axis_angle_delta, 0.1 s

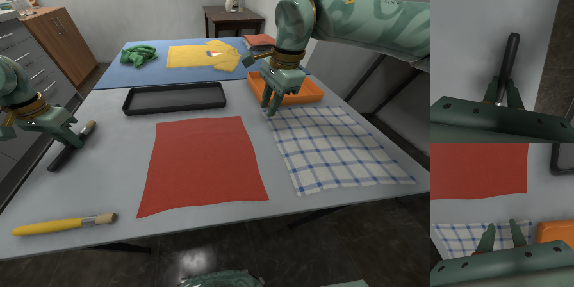R 576 -203 86, -1 0 -100, 99 15 -1, 32. L 567 382 12, 0 0 -100, 19 98 0, 20. Base. Camera 249 -9 348, 62 -7 -78, -11 -99 0

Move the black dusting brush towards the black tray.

right position: 0.0 0.0 0.1
left position: -0.1 0.0 0.2; rotation: -0.18 -0.24 0.95 0.2; gripper: 0.0
base: 0.0 0.0 0.0
